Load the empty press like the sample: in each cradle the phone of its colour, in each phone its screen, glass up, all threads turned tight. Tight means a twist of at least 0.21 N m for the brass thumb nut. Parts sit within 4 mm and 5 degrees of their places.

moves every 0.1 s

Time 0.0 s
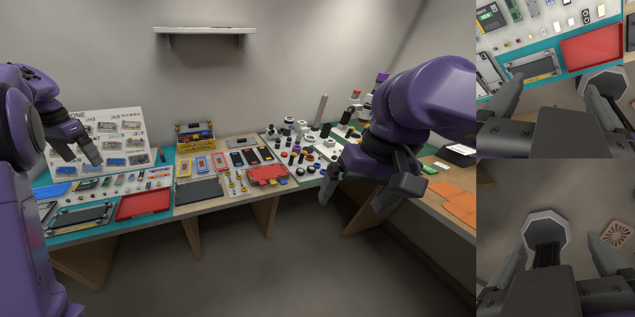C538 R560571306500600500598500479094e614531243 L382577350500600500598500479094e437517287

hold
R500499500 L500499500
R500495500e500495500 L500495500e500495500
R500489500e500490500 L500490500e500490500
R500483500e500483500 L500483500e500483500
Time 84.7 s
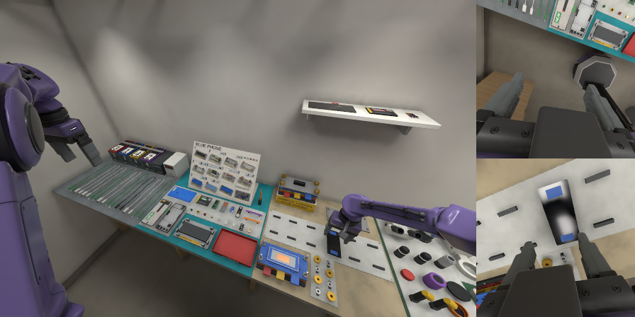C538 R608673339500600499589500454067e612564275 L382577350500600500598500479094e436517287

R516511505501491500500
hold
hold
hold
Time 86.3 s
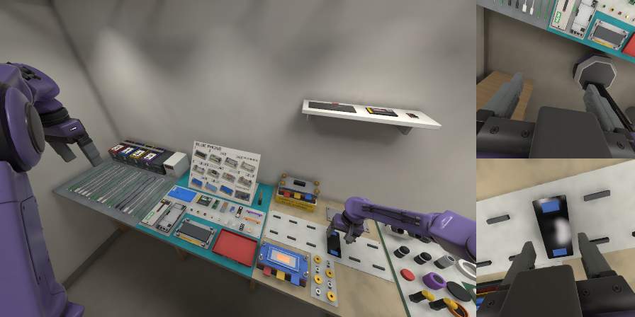C538 R612679341500600500592500461067e612570276 L382577350500600500598500479094e437517287

R500529500
R500529501e496523506
R500525500e497521505
R500518500
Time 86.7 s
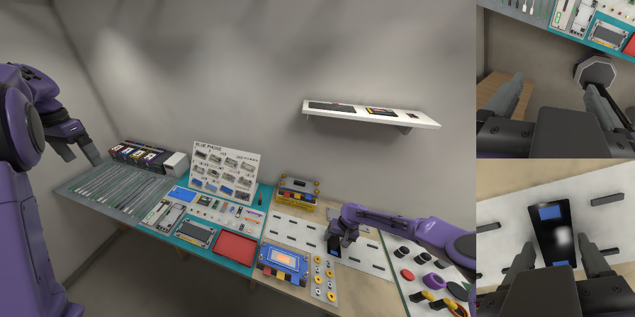C538 R612688341500600500592500461067e611577278 L382578350500600500598500479094e437517287

R500510500500500500500
hold
hold
R500501500
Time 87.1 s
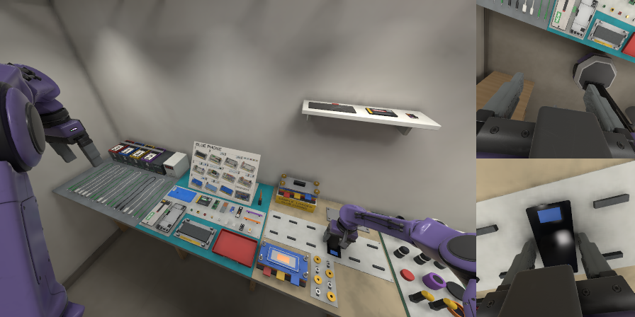C538 R612690341500600500592500461067e610579278 L382578350500600500598500479094e437517287

R500501500500500500486
hold
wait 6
R501500499
hold
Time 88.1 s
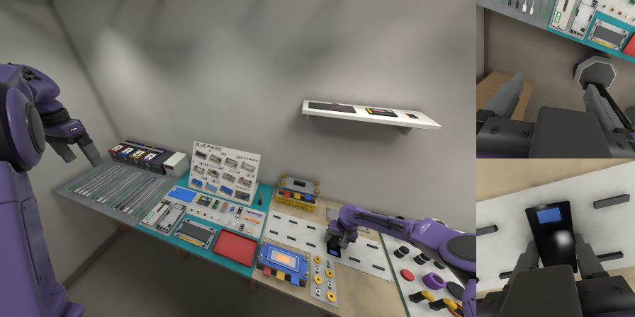C538 R612690341500600500592500461055e610579279 L382578350500600500598500479094e437517287

hold
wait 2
R500494500
R500487500
R499472500500501500500
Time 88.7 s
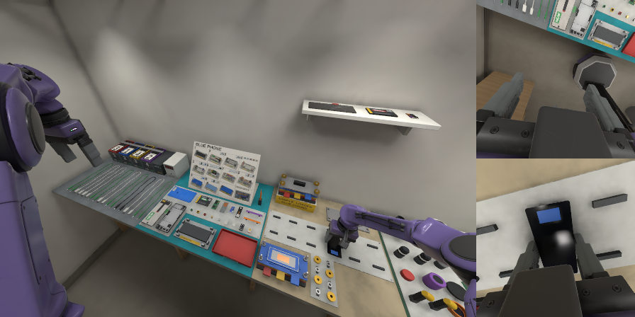C538 R612690341500600500592500461055e611578278 L382578350500600500598500479094e437517287

R496459499500503500500
R484453496500511500500
R470456492499520500500e496457494
R454469489499531500500e486460501
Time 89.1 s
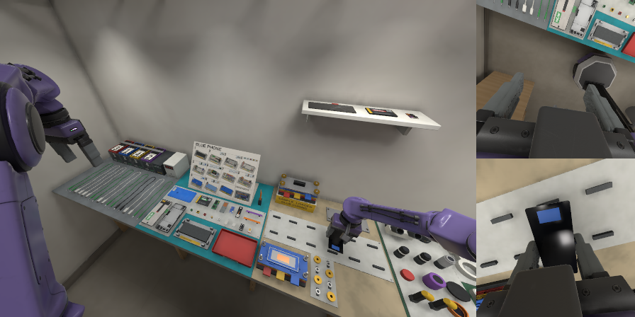C538 R609676340500600500588500453055e611566276 L382578350500600500598500479094e437517287

R443483486499539500500e475464509
R436493484499545500500e465467515
R434498483500547500500e457470518
R434499482500547500500
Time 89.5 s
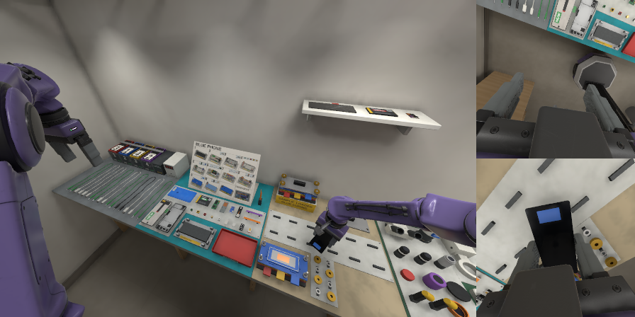C538 R592671336500600500563500422055e602555280 L382577350500600500598500479094e437517287

R434500482500547500500
R434500482500547500500
R435500483500547500500
R438500484500544501500
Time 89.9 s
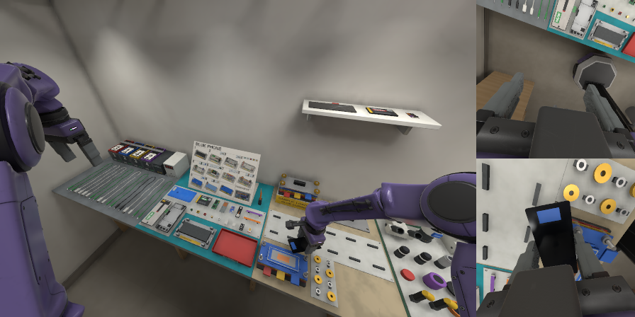C538 R568671330501600500509500400055e582547285 L382577350500600500598500479094e437517287

R444500486500540501500e449490505
R456500489500531501500
R470500492499522501500
R483500495499512500500
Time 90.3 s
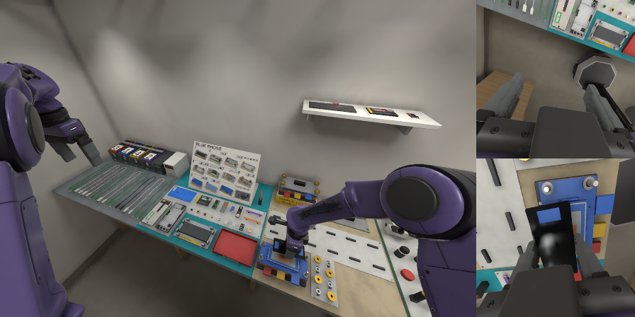C538 R552671326500600500470500404055e568544286 L382577350500600500598500479094e437517287

R492500498500506500500
hold
hold
hold
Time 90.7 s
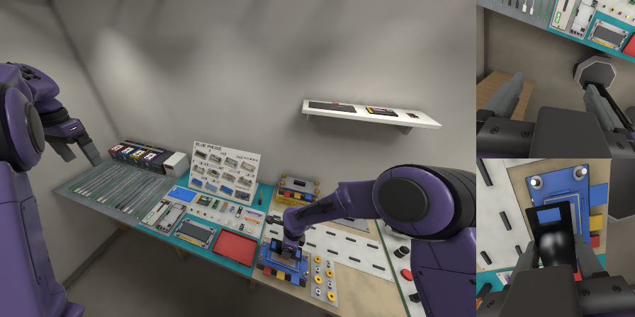C538 R550671325500600500465500406055e565543286 L382577350500600500598500479094e437517287

R499501495
R497505491
R495513487
R495521487
